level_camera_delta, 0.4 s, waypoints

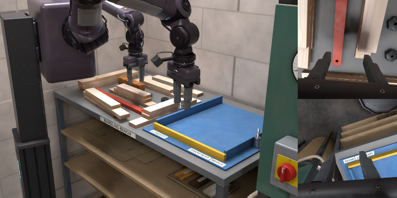R 96 416 1059, -1 100 5, -47 -5 88, 43. L -67 544 1678, 0 100 -1, 76 0 65, 59. Base. Camera 685, 0 36 93, 100 1 0

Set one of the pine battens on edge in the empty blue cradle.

R519538540529464498500 L501500500 B500500500
